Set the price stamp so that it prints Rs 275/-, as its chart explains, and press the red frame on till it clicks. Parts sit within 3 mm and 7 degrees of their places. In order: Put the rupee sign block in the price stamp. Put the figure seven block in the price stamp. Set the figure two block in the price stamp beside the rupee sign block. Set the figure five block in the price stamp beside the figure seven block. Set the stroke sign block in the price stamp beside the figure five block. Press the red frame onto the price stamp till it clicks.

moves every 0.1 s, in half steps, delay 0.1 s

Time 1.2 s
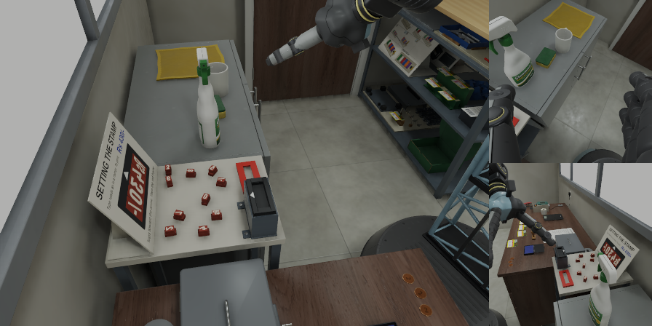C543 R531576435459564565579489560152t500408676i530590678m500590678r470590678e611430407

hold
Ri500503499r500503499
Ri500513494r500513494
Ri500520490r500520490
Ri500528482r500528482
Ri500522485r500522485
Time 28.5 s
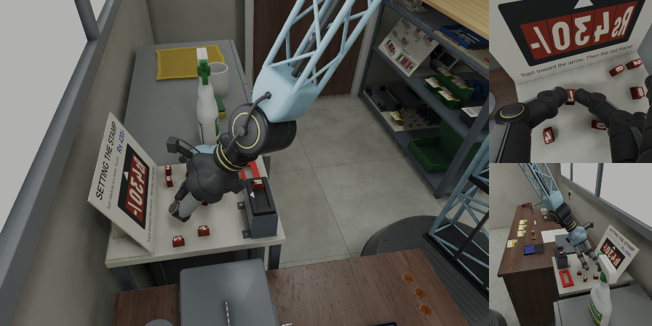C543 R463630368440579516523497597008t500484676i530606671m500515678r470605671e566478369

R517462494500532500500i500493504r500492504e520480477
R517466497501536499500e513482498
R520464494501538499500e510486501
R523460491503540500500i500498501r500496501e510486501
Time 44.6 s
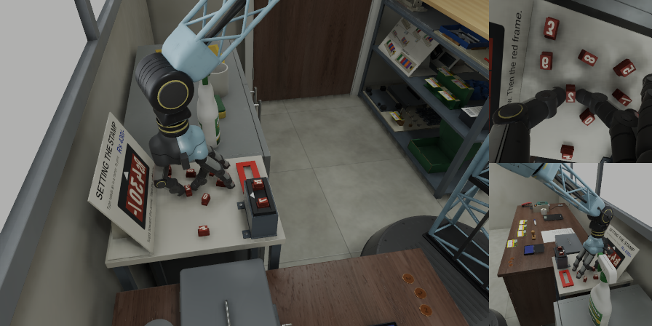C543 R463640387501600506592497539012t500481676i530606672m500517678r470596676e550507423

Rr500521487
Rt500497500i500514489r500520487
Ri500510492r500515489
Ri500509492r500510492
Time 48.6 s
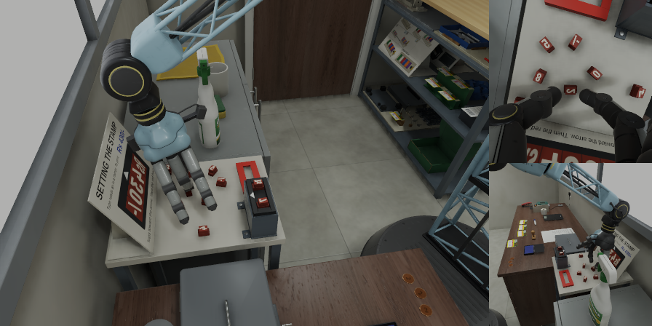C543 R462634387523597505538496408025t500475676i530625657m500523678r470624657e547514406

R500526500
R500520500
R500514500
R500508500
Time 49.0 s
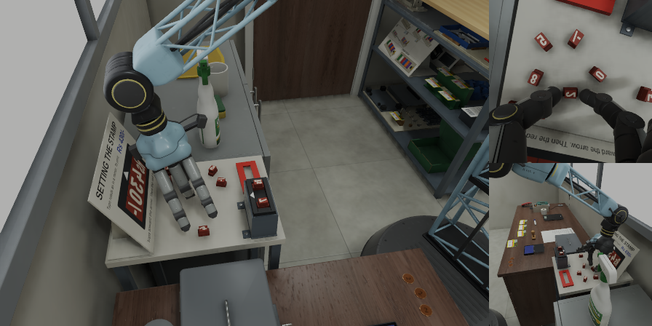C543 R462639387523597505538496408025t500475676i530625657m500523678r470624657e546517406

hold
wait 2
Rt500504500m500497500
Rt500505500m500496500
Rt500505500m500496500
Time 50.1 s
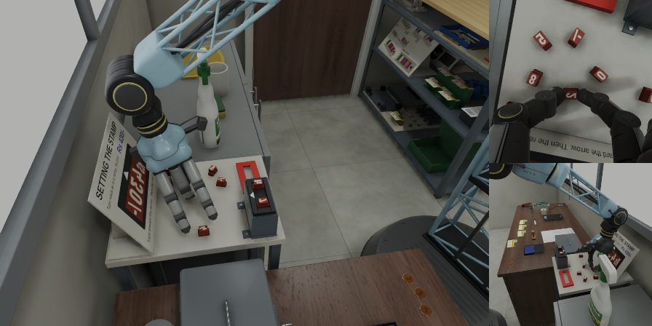C543 R462640387523597505538496408015t500480676i530625657m500519678r470624657e546518406

Rt500507497i500493506m500488496
Ri500493506m500489496r500492506
R500494500t500507497i500492506m500489496r500492506
R500486500i500492506r500492506
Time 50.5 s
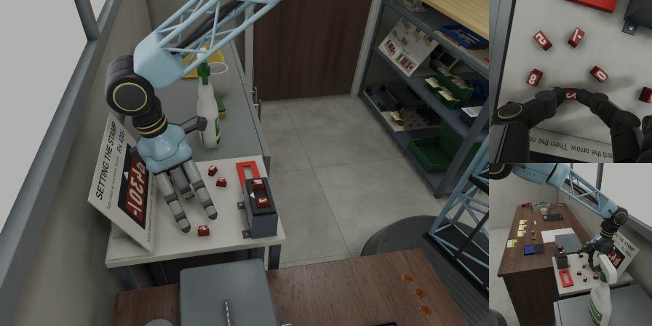C543 R462640387523597505538496408013t500481676i530618663m500518678r470616664e546517406

R501474499i500492506r500492505
R503464500t500507498i500492505r500492505
R508458497500492500500r500492505e510462510
R521458493500482500500i500497502r500492505
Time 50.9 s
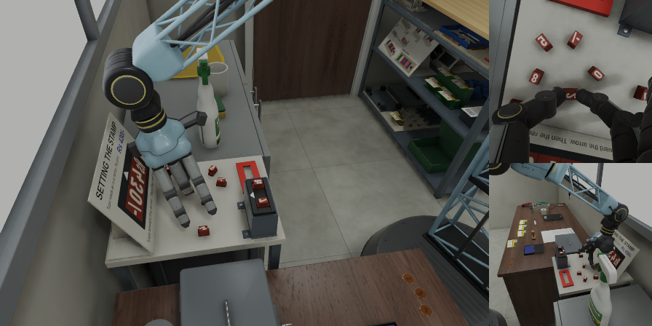C543 R462634387522597505539496408013t500481675i530607670m500518678r470607670e547512407

R530460487500472500500i500495503r500492505
R538462484500466500500
R542464483500462500500i500498501r500497501
R542466483500462500500i500499500
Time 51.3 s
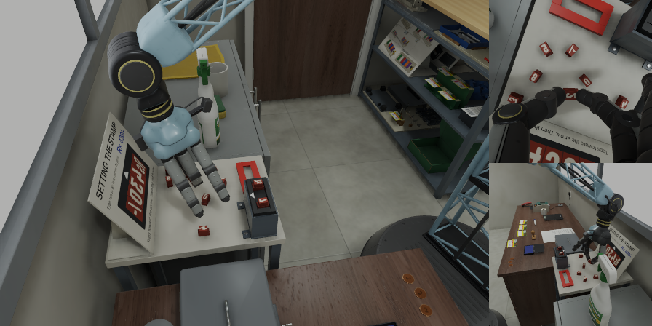C543 R469626384520597510557496418013t500481676i530602673m500518678r470599675e551499407

R542466483501462499500
R542466483501462499500i500498501r500497501
R542466483499462499500i500496502
R544466484499464499500
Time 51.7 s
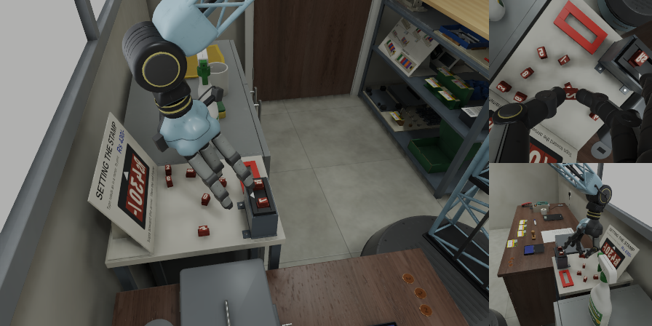C543 R476621381517597515575497434013t500481676i530602673m500518678r470597675e555490407

R542472483501464499500
R542482483501462499500
R542492483501462499500i500498501
R542498485499462499500
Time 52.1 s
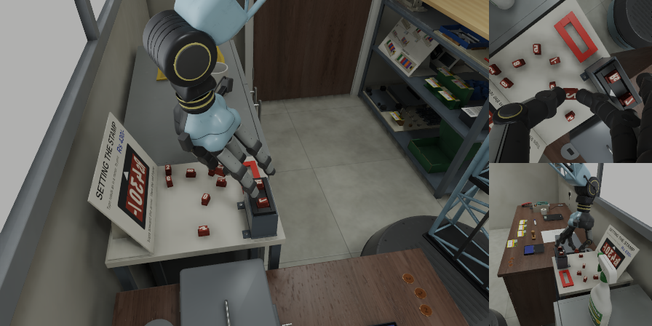C543 R486615377512597519591497459013t500481676i530598675m500518678r470595676e561478407

R542498483499462499500
R544500484499462499500
R544500484500464500500
R544504484500464500500
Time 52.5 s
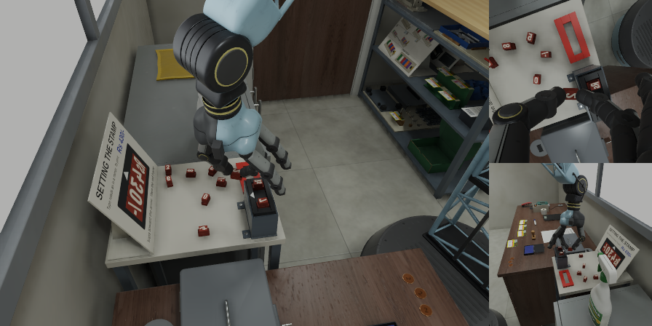C543 R495615374507597521599496485013t500481676i530597676m500518678r470595676e565472407

R541504484500464500500
R535506487501468499500
R528504491500476500500
R521504493500482500500
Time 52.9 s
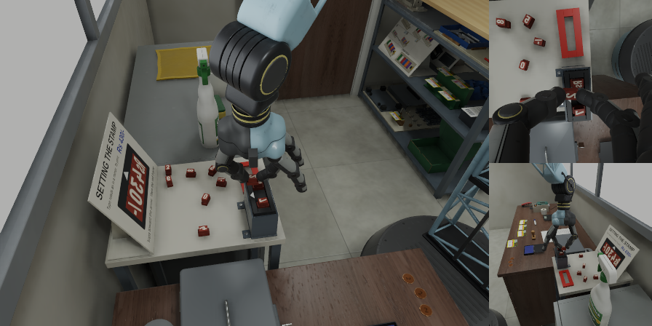C543 R502616371502597523600496509013t500481676i530597676m500518678r470595676e568467406

R516502496500488500500
hold
hold
hold
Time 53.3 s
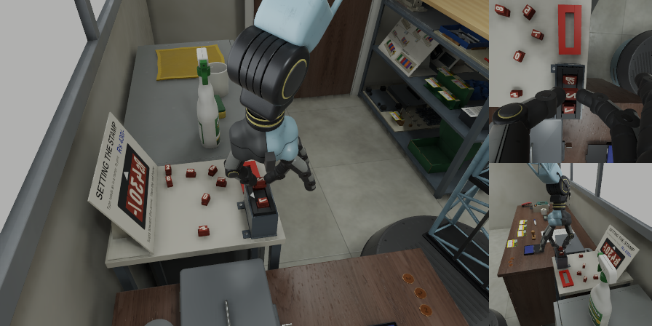C543 R505616370500597523599497516013t500481676i530597676m500518678r470595676e569466406

R500502500
R500508500499498499500
R499510501
R499512501500498500500
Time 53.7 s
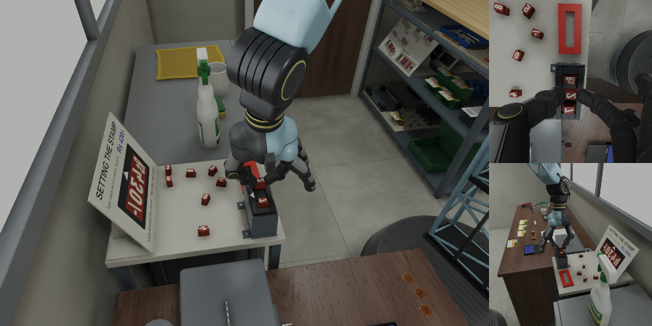C543 R505617371500597522599496517013t500481676i530597676m500518678r470595676e568467406

R500512500
R501512501e494508503
R499510504e494508506
R499510504e496508504
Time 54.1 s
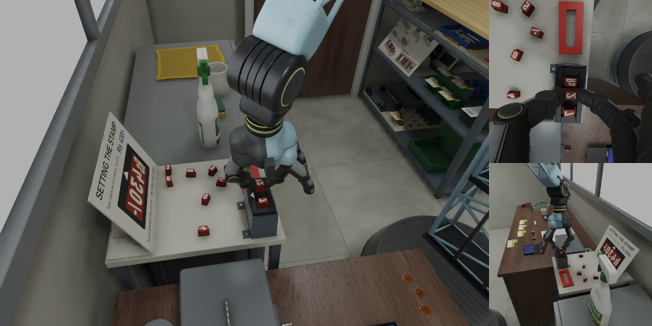C543 R505620371500597523598496517013t500481676i530597676m500518678r470595676e567469406

R500510500
R500510500
R501510501
R500500500
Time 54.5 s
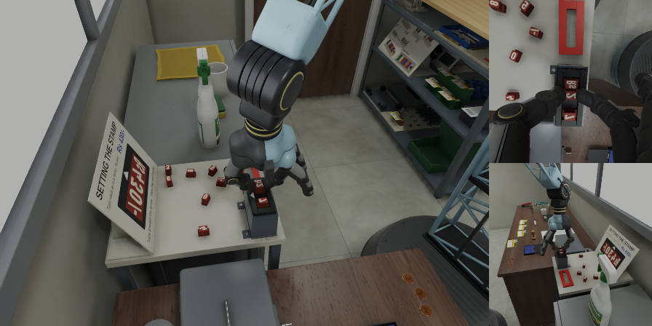C543 R504621371499597523598497517013t500482675i530597676m500518678r470595676e566470406

hold
hold
R501500501
hold
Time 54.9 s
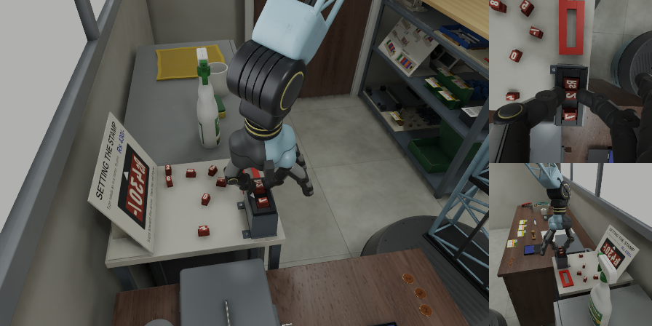C543 R504621371500597523598496517013t500481676i530597676m500518678r470595676e566470406

hold
Rt500506498i500499500
Rt500503499m500495498
Rt500499500i500501500m500501500
Ri500501500
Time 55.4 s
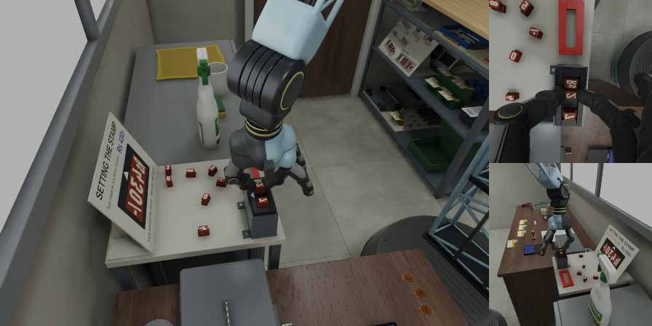C543 R504621371500597523598496517014t500481676i530596676m500519678r470595676e566470406

Rt500499500
Rt500499500m500501500
Rt500497500m500502500
Rt500495500m500504500
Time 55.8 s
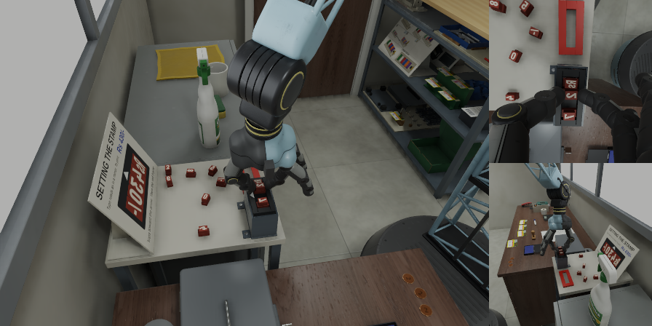C543 R504621371500597523598496517017t500480676i530597676m500520678r470595676e566470406

Rt500495500m500503500
Ri500511494m500501500r500512494
Ri500519488r500517491
R499492501i500520487r500520488
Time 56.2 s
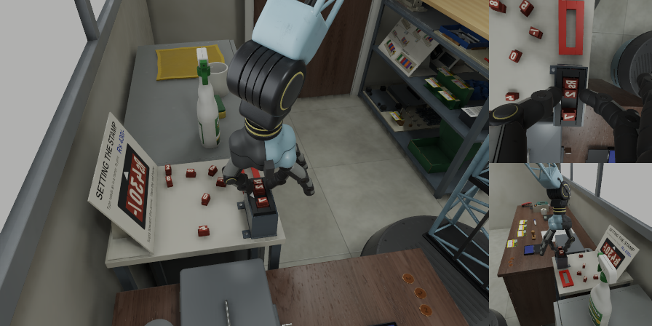C543 R504621371500597523598496517024t500475676i530606671m500523678r470604672e566470406

R499482501i500516488r500516489
R497474506503496500500i500511492r500513490
R492474511504490501500i500507494r500509493
R483480520507482501500r500506495
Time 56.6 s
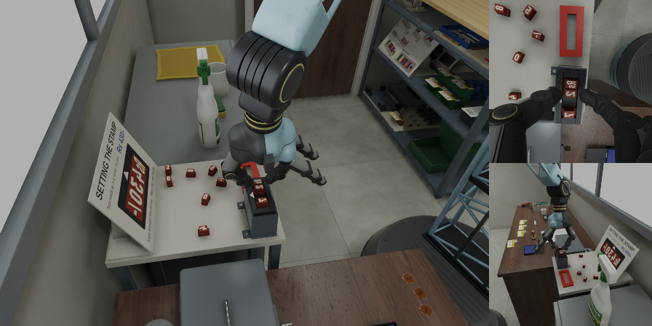C543 R504617372499597524598496520024t500475676i530624658m500523678r470622660e568467407

R475490529511476503500
R469502534513470504500i500503497
R466510537514466506500i500504496
R466518543516466507500
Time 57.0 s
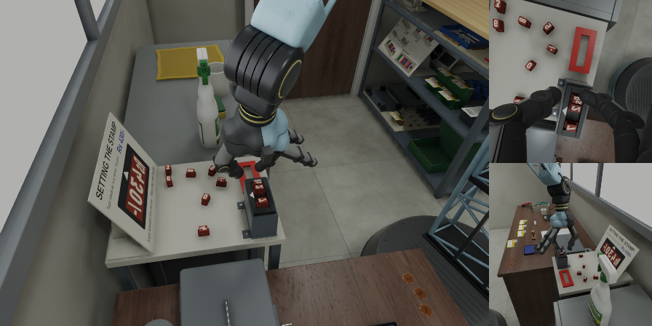C543 R497616379491595531592496539024t500475676i530621660m500523678r470624657e568467406

R466524543516466510500
R468530541516464510500i500503497
R466530540513464510500
R466530543511464511500
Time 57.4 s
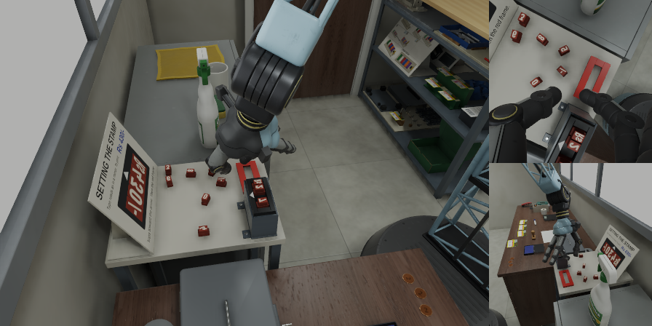C543 R490622388477590536580496560024t500475676i530621660m500523678r470624657e566469404

R467530546513464513500i500503497e493510493
R468530544511464514500
R466532543511464514500
R469530540509468514500i500503497
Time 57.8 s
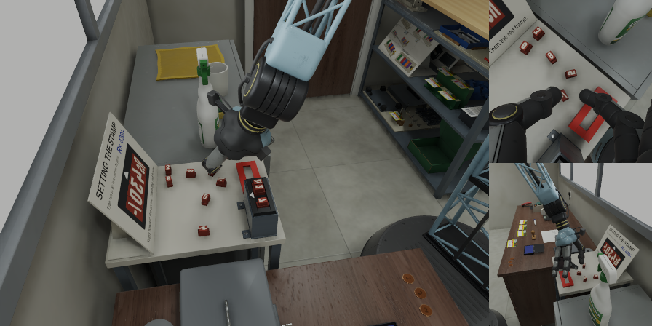C543 R483628397461585536563496578024t500475676i530620661m500523678r470624657e565472403

R473526536507472513500
R480520528504476510500i500503497
R485514521503482508500i500503497
R492508514501490504500i500506494
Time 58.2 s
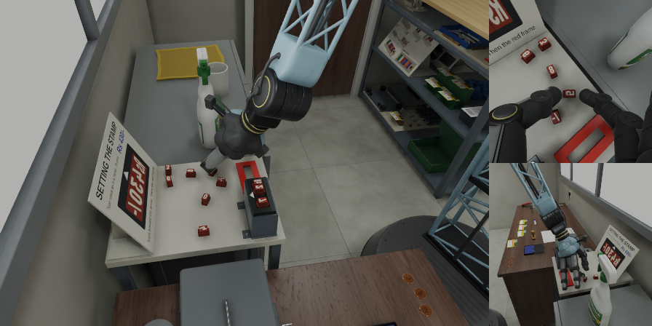C543 R478632403449580531548497587024t500475676i530618663m500523678r470624657e563474404

R497504506
hold
hold
R500512497
R499526496500498500500e487522507
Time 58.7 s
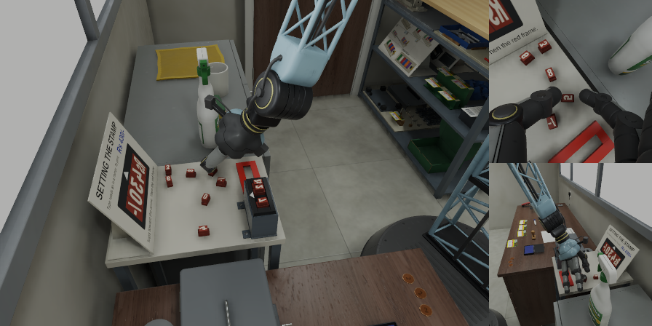C543 R478633404448580530547497588024t500475676i530619662m500523678r470624657e562475404

R499532496
R500528500
R500520500
R500516500
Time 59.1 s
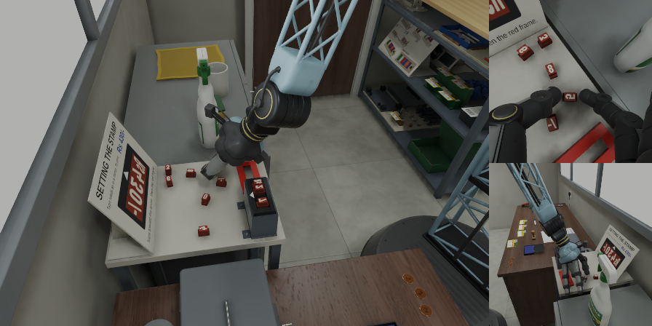C543 R478639403448580530546497589024t500475676i530619662m500523678r470624657e560480405

hold
hold
hold
Rt500503500m500497500
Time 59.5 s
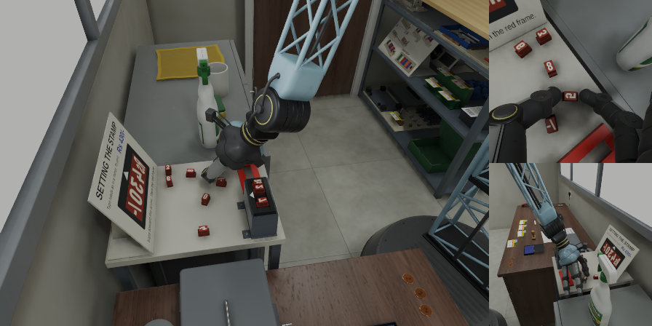C543 R477640403448580530546497589024t500475676i530619662m500523678r470624657e559481405

Rt500504500m500495500
Rt500504500
Rt500504500m500495500
Rt500504500m500495500
Rt500501500m500499500
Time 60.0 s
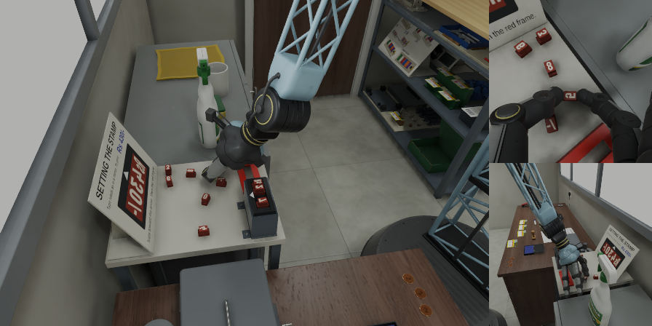C543 R477640403448580530546497589016t500479676i530619662m500518678r470624657e559481405

Rt500503499i500505496m500495498r500498502
R500502500t500505498i500501499m500490496r500493506
Rt500507497i500496503m500488495
Ri500492506r500492506
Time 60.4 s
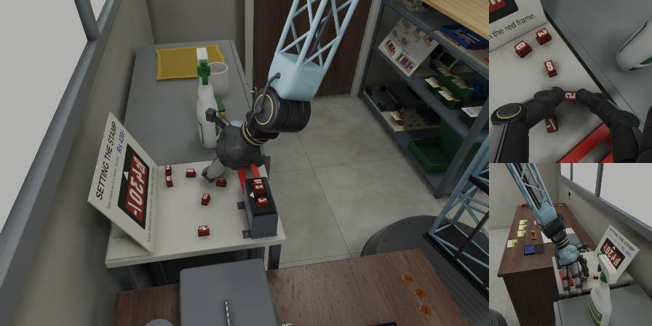C543 R477641403448580530546497589013t500480676i530619662m500517678r470621660e559481405

R500494500t500507498i500493505m500488496r500492506
R500486500i500496502r500492506
R501472499r500492505
R501462499500504500500i500502499r500492505
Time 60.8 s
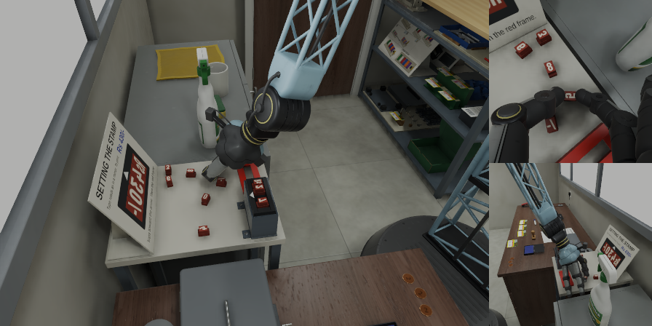C543 R477639403448580530546497589013t500480676i530605672m500516678r470612667e560479405

R501456496500510500500r500492505e517470489
R504462490500520500500t500508497i500504497r500492505e514478480
R504466484500530500500e510486470
R507470482500538500500e504494467
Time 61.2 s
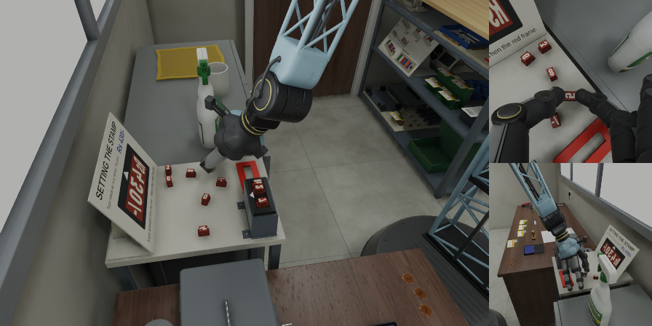C543 R478631402451580535555497584013t500480676i530605672m500516678r470602673e563474401

R507470482501540501500e501498473
R508470483501542499500
R507472482501542499500
R507470479500542500500
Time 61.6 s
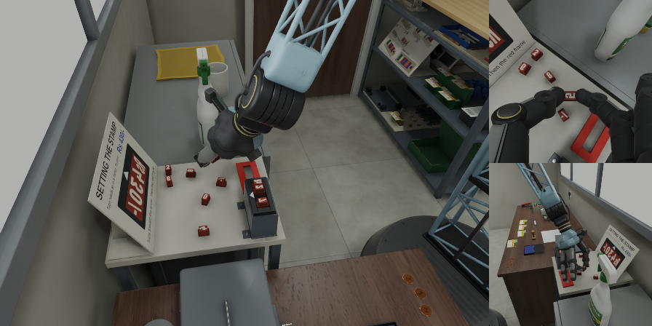C543 R480626399461580546573497568013t500480676i530602674m500517678r470600675e564474397

R508472480500542500500
R505472483500542500500
R504478487501532499500
R501488493501516499500
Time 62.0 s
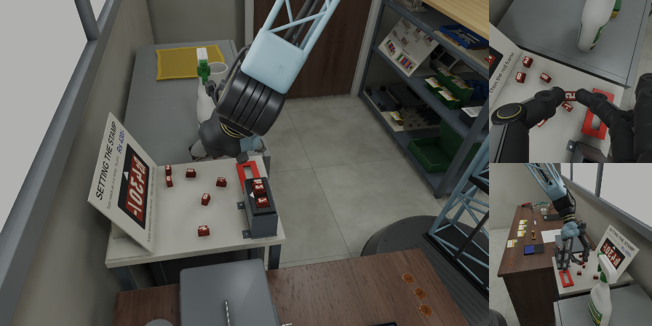C543 R482619395478580556591497540013t500480676i530602674m500517678r470600675e563476393

R501496499
hold
hold
R501488493500516500500
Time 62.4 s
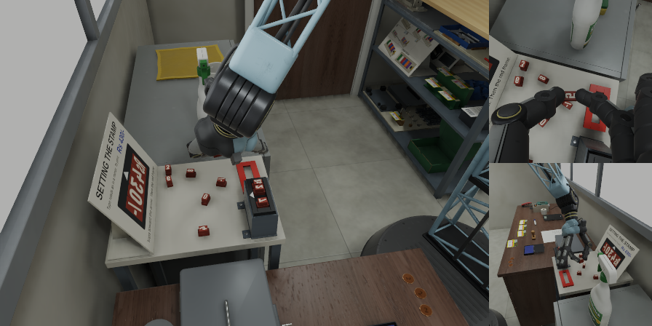C543 R482618395480580557593497537013t500480676i530602674m500517678r470600675e563476393

R504476487500532500500
R505472483500542500500
R507474484500542500500e489522494
R507482484500542500500e486528494
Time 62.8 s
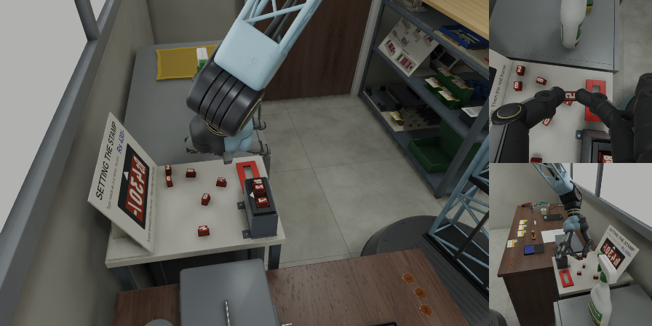C543 R483614392493580560599497516013t500480676i530602674m500517678r470600675e561479391

R506490486500542500500e483532492
R507498484500542500500e480536489
R507500484501540499500e480538492
R507500487501540499500
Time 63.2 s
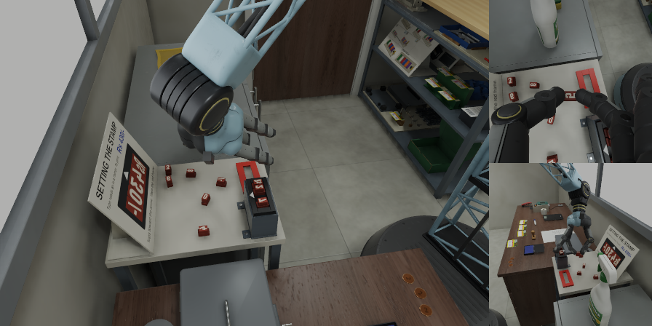C543 R485612389508580559599497490013t500480676i530602674m500517678r470600675e559483390

R507500487500540500500
R507500487500542500500
R507502487500542500500
R507502487500542500500
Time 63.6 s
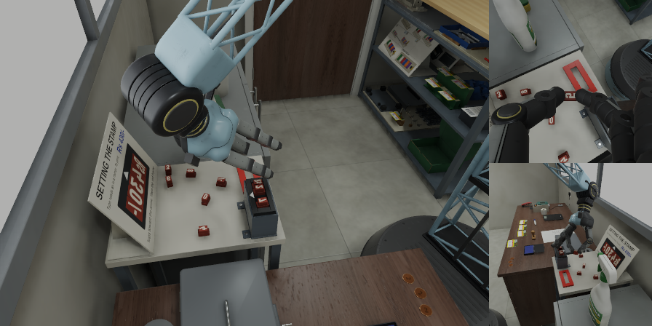C543 R487612386525580555592497462013t500480676i530602674m500517678r470600675e555490389

R507500487500540500500
R507498487500540500500
R507500487500540500500
R508502489500542500500
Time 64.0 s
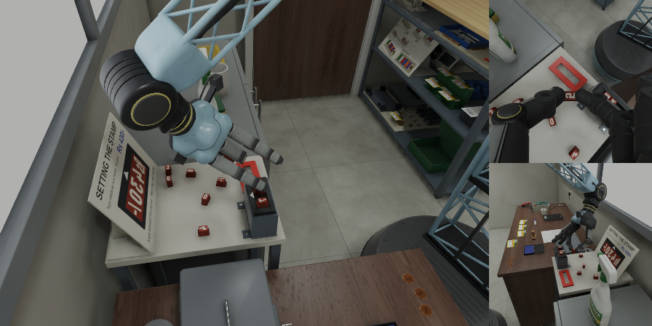C543 R488612383540580545578497437013t500480676i530602674m500517678r470600675e553497390

R508500489500542500500
R510502490500542500500
R510504490499540499500
R510504487499540499500
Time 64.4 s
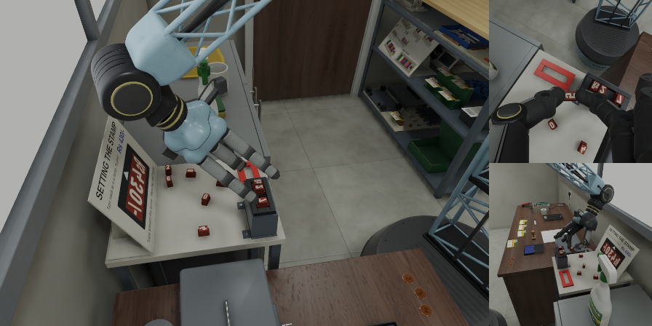C543 R490612380552580530553498415013t500480676i530602674m500517678r470600675e550502393

R510502487500542500500
R511502489500542500500
R510504490500542500500
R510504490499540499500
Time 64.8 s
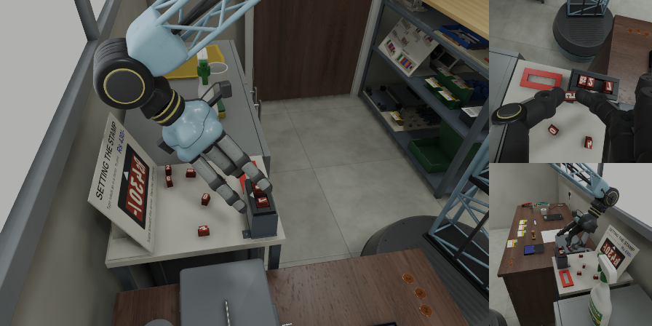C543 R492613378558580516530498405013t500480676i530602674m500517678r470600675e550503396

R511504489497540500500
R513504490499542501500
R511502489499542501500
R511502489500542500500
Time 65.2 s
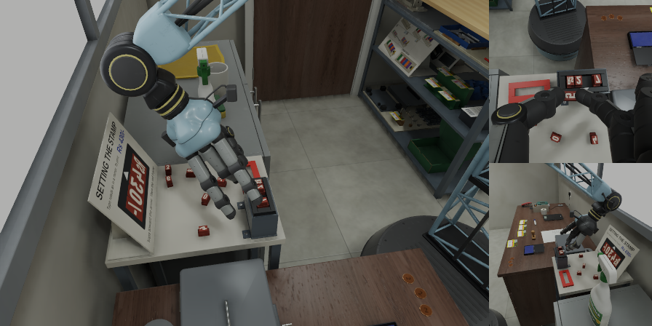C543 R495614375560580496498497400013t500480676i530602674m500517678r470600675e551500404

R511502489499540499500
R513504490499542501500
R513504490499542501500
R514500489499542501500
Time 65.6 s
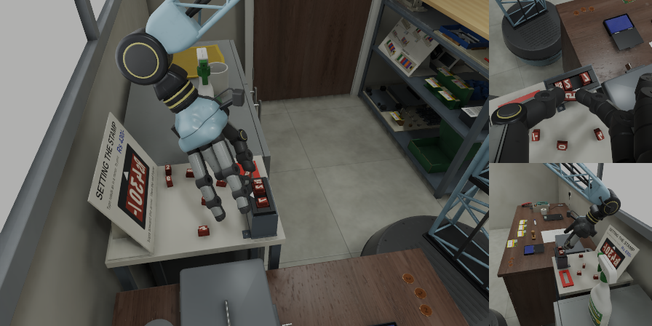C543 R497614372557580481473497404013t500480676i530602674m500517678r470600675e552497408

R514502489499540499500
R513502487500540500500
R513504487499542501500
R514502489499542501500
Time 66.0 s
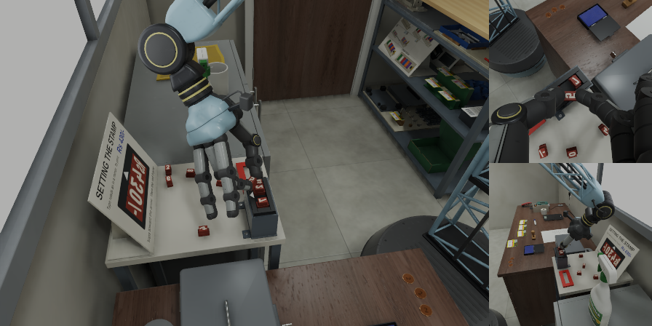C543 R499615369548580464443498418013t500480676i530602674m500517678r470600675e556488415

R514502489499542501500
R513502487500540500500
R515502487500540500500
R515502487499542501500
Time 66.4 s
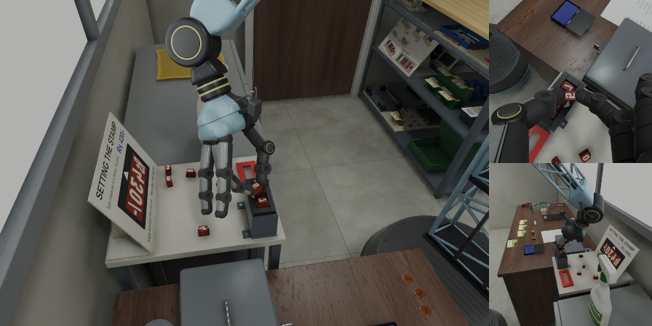C543 R502616366536580452422498438013t500480676i530602674m500517678r470600675e561481419

R515504487499542501500
R515502487499540501500
R514502486500540500500
R514502489500536500500
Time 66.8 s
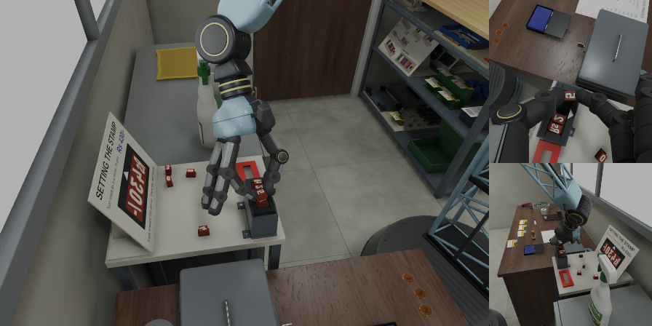C543 R504616363520580443407497463013t500480676i530602674m500517678r470600675e566474423

R513502487500532500500
R510502490499524501500
R506500494499518501500
hold
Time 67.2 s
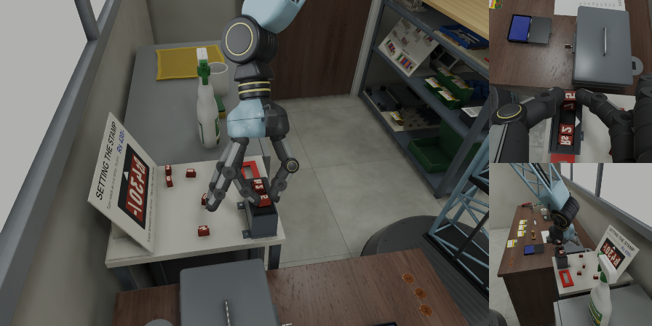C543 R506617360508580440402497483013t500480676i530602674m500517678r470600675e569470426

R501500499
R501500499500500500500
hold
hold
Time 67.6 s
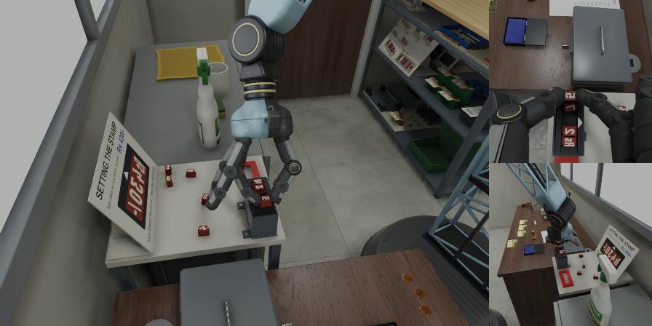C543 R507617360506580440401497486013t500480676i530602674m500517678r470600675e569470426

R496504499500502500500
R494508497500504500500
R497510497
R500510500
